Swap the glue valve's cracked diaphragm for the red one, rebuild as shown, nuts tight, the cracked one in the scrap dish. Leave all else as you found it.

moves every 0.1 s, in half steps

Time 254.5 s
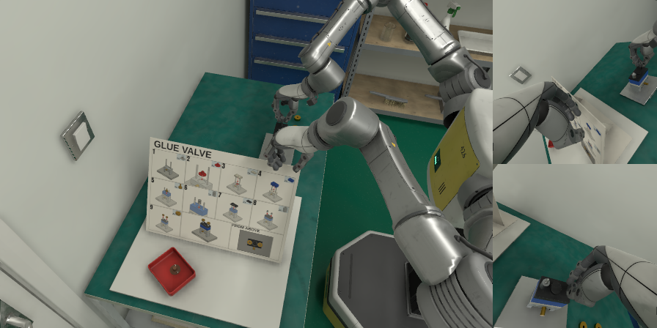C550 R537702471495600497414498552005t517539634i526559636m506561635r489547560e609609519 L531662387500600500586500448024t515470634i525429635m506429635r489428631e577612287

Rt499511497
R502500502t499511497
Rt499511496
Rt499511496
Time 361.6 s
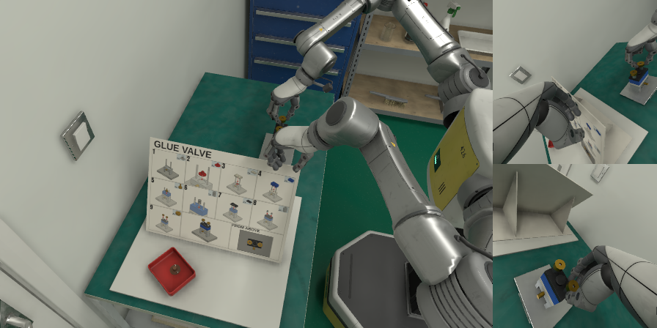C550 R537702472500600500403500474017t516533634i525566635m507567635r489544569e620619533 L531662387500600500586500448024t515470634i525429635m506429635r489428631e577612287

Rt501514496i499492498m499490497r500500497
Rt501514496i499493498m500491497r500500497
Rt501514496r500500497
Rt501515496r500500497
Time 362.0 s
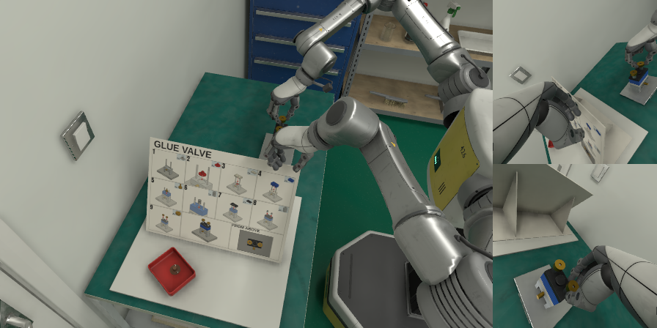C550 R536702472500600500403500474017t516533634i525566635m506566636r489544566e620619533 L531662387500600500586500448024t515470634i525429635m506429635r489428631e577612287

Rt501517495i499492498m500491496r500501497
Rt501519494i499492497m500490495r500501497
Rt501519494r500501497
Rt501519494
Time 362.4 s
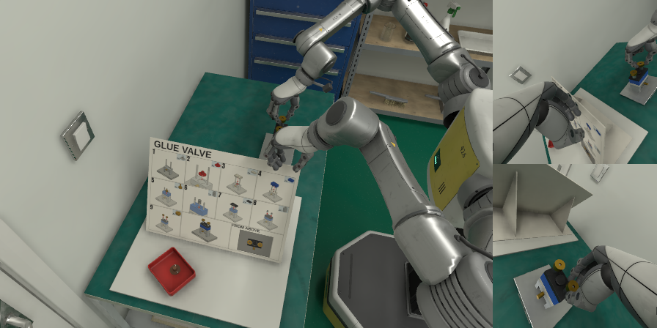C550 R536702472500600500403500474017t516533634i526565635m507566635r489545562e620619533 L531662387500600500586500448024t515470634i525429635m506429635r489428631e577612287

R504498499500502500500t501519494r500501498
Rt501519494
R502498500500506500500t501519494r500502499
R502498500500516500500t501519494
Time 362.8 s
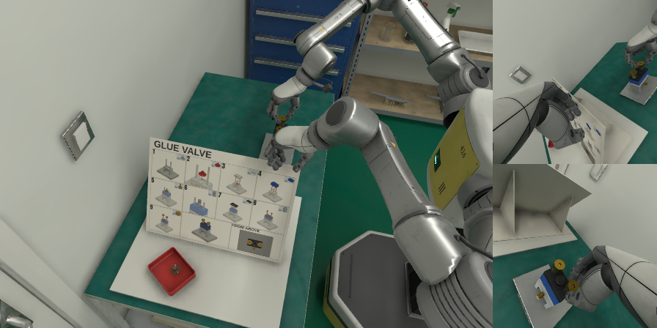C550 R536702472500600500403500478017t516533634i526565635m507566635r489546560e620619533 L531662387500600500586500448024t515470634i525429635m506429635r489428631e577612287

R504498499500528500500t501519494m499489496
R504498497500558500500t501519494e469490475
R502498498500588500500t501522492i498489496m499487494
R500498498502606500500t502525491i497487496m500486494
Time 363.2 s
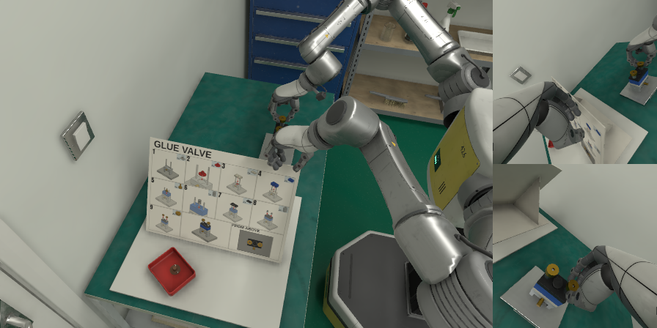C550 R537702472500600499403501524016t516534634i526566635m506565635r489547560e615616528 L531662387500600499586500448024t515470634i525429635m506429635r489428631e577612287

R500498498502612500500t502526490
R500498498502616502500t502526490
R500498500502616500500t502526490e420498410
R500498500504616499500t502526490i498488495
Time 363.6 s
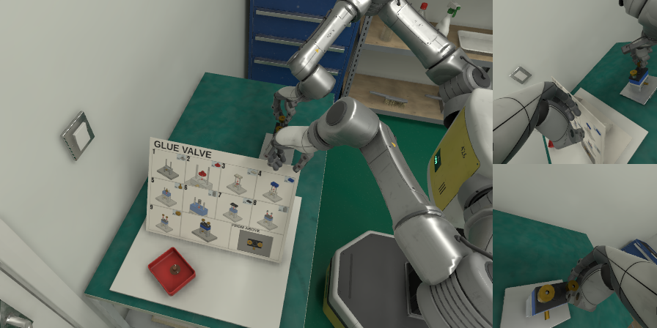C550 R537702472499600499451501587016t516533634i526565635m507565635r489547560e600613513 L531662387500600500586500448024t515470634i525429635m506429635r489428631e577612287

R500498500504616497500t502527490e433510416
R502498500502614498500t502527490m499488494
R500498500500614500500t502527490i497489496
R502498502500616500500t502527490m499487494
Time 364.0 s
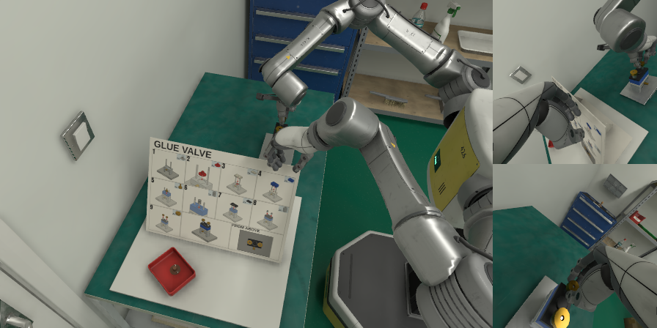C550 R536702472499600500530500596015t516533634i526565635m506566635r489547560e589617500 L531662386500600500586500448024t515470634i525429635m506429635r489428631e577612287

R502498502500616500500t502526490e466538467
R504498501500616498500t501526490
R504496499500614500500t501527490
R504498501500496500500t501526490
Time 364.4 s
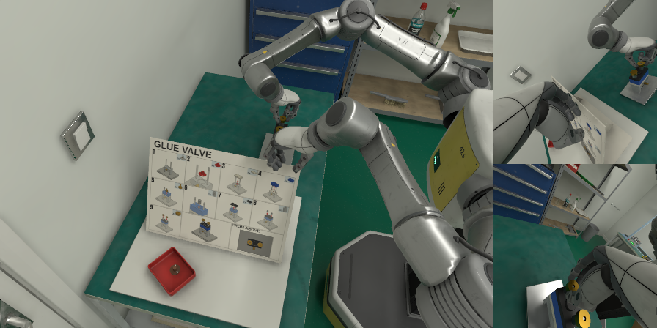C550 R536702472500600501587500550016t516533634i526565635m506566635r489547560e584625496 L531662386500600500586500448024t515470634i525429635m506429635r489428631e578612287

Rt501527490
Rt501527490
Rt501527490i498486495m500488494
Rt501526490
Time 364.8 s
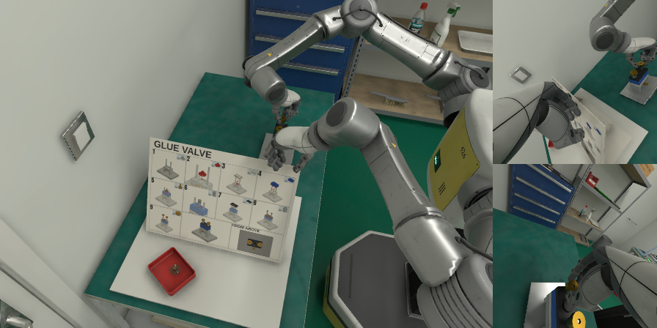C550 R537702472500600501571500570016t516533634i525566635m506564635r489547560e585623496 L531662386500600500586500448024t515470634i525429635m506429635r489428631e578612287

Rt501527490
R500498502500512502500t501527490
R500498502500530502500t501527490
R501498504498540500500t501526490
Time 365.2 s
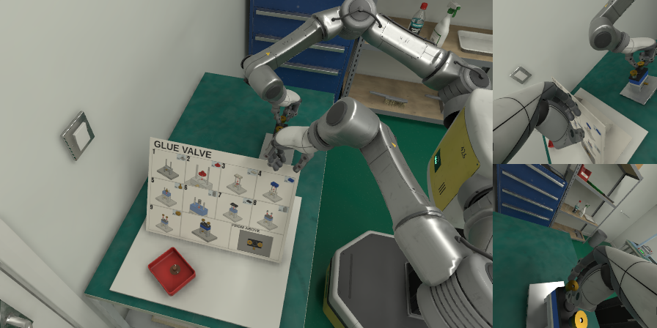C550 R537702471499600501580500561016t516533634i526566635m507565635r489547560e584624496 L531662386500600500586500448024t515470634i525429635m506429635r489428631e578612287

R501498504498544500500t501526490i498487495e492518499
R501498504500534500500t501527490
Rt501527490i498488496
Rt500522492i498492497m499488494
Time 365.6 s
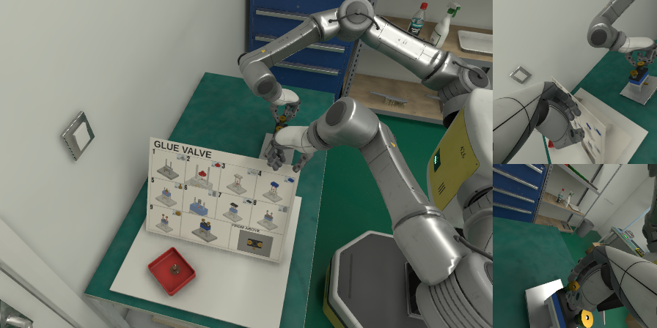C550 R536702472500600501589500545016t516533634i526565635m506566635r489547560e584626497 L531662387500600500586500448024t515470634i525429635m506429635r489428631e578612287

Rt499519494i498493498m500489495
Rt500519494
Rt500509498i500497499m500495498
R504498499498496500500t500500499i501500500m499500500
R504498499500488500500t500499500
R502498500500478500500i500501500m500501500
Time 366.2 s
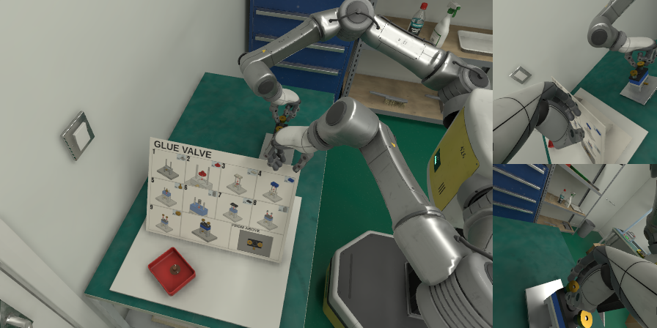C550 R536702472500600500588500548019t515531634i526566635m506568636r489547560e584626497 L531662387500600500586500448024t515470634i525429635m506429635r489428631e578612287

R502498500500450500500
R502498502500414500500t500499500i499502500m500502500
R504498501500392500500t499495500i499506500m500507500r500499502
R504498501500386500500t499494500i499508500m500507500r500498505e528454511
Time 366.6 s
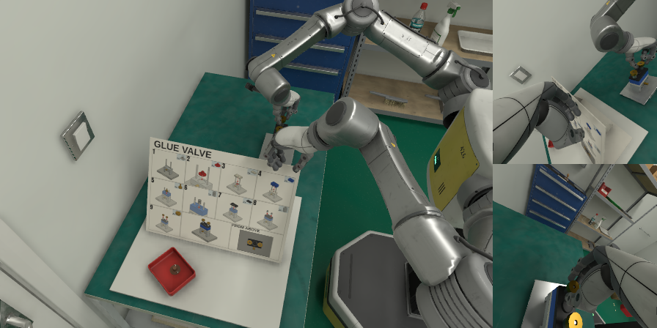C550 R536702472500600500551500586024t515529634i526569635m507570636r489547560e586620497 L531662386500600500586500448024t515470634i525429635m506429635r489428631e578612287

R502496502500386502500t499497500i500506500r500499506
R502496502500386502500m500501500r500499506
R502496502500384500500r500499505
R503498504500384500500r500498504e558478565
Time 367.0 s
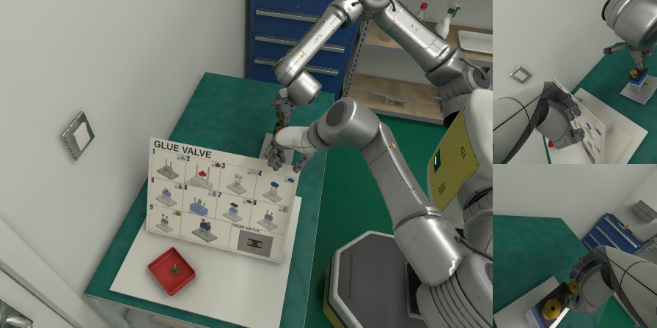C550 R536702472500600500472500596033t515526634i526575635m507575636r489545568e595612505 L531662386500600500586500448024t515470634i525429635m506429635r489428631e578612287

R503498504500384502500r500499503
R504498501500386502500
R504498501498386500500r500500501
R503498504498386500500e575526584
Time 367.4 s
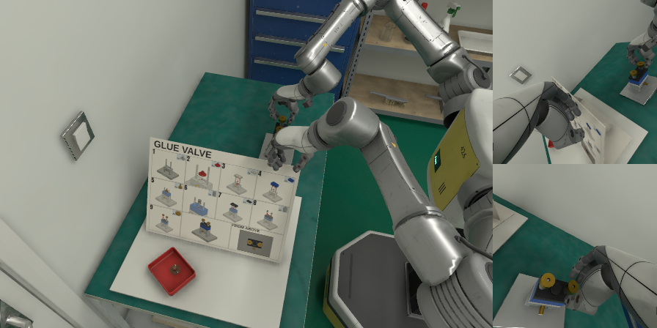C550 R536702472501600501411500545032t515526634i526575635m507575636r489544571e609612520 L531662386500600500586500448024t515470634i525429635m506429635r489428631e578612287

R503498506498418502500
R503496504496462503500
hold
hold
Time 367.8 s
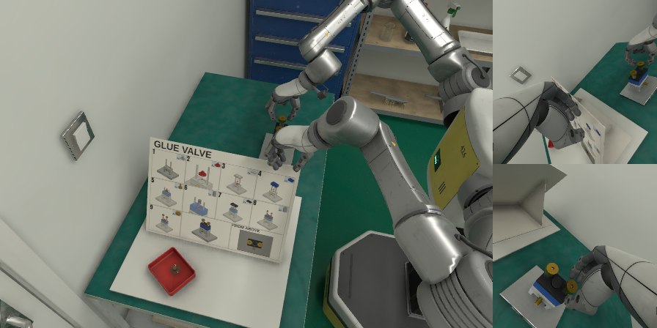C550 R536702472500600500400500509032t515526634i526575635m507575636r489544571e616614528 L531662387500600500586500448024t515470634i525429635m506429635r489428631e577612287

R502488500i500501500
R504474501
R505454503
R507440505
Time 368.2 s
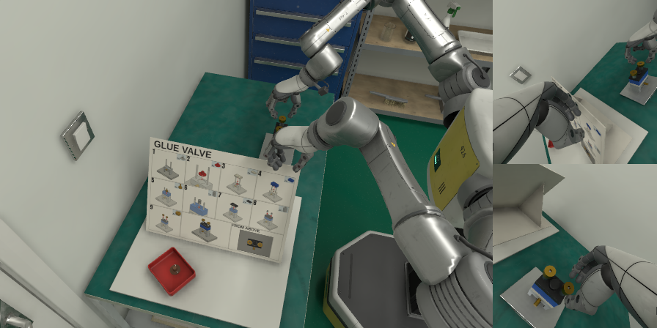C550 R537697472500600499400500509033t515526634i526575635m507575636r489544571e618613529 L531662387500600500586500448024t515470634i525429635m506429635r489428631e577612287

R510428510
R518428519500502500500
R528432534500504500500e551480516
R539440548500506500500
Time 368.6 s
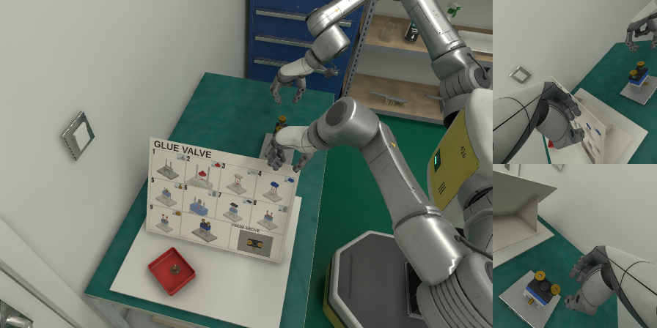C550 R540683476499600499401499511033t515526634i526576635m507575636r489544571e627609532 L531662387500600500586500448024t515470634i525429635m506429635r489428631e577612287

R551454562500508500500
R559470573500510498500
R565486584500510498500
R568494586502510498500
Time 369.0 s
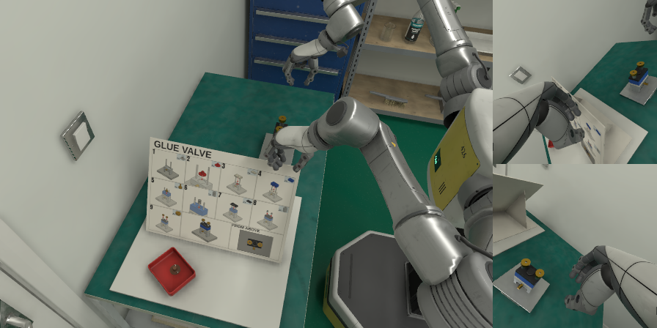C550 R551676491499600499401499517033t515526634i526576635m507575636r489544571e645611540 L531662387500600500586500448024t515470634i525429635m506429635r489428631e577612287

R565500580502510500500
R559500569502510500500
R543500549500508498500
R525498530
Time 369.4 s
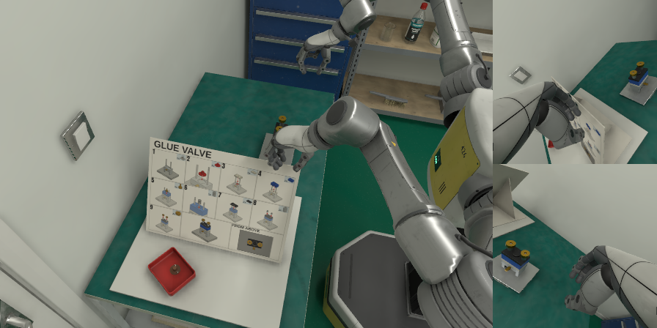C550 R562676506499600499403499523033t515526634i526576635m507575636r489544571e662618545 L531662387500600500586500448024t515470634i525429635m506429635r489428631e577612287

R510498512
hold
hold
hold
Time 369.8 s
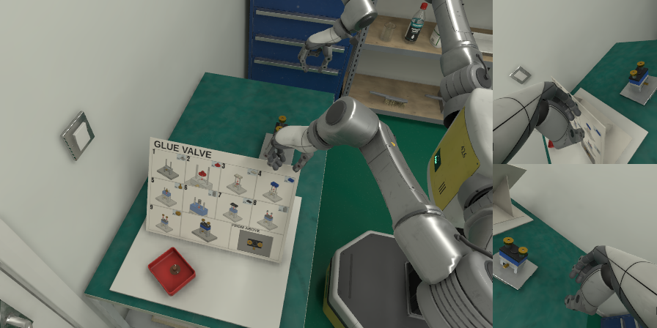C550 R563676507500600499403500524033t515526634i526576635m507575636r489544571e664618546 L531662387500600500586500448024t515470634i525429635m506429635r489428631e577612287

hold
hold
hold
hold
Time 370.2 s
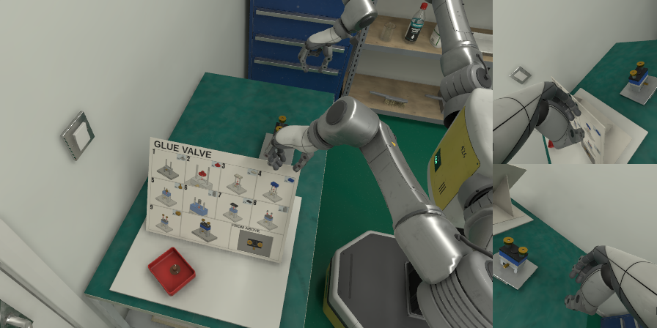C550 R563676507500600499403500524033t515526634i526576635m507575636r489544571e663618546 L531662387500600500586500448024t515470634i525429635m506429635r489428631e577612287

hold
hold
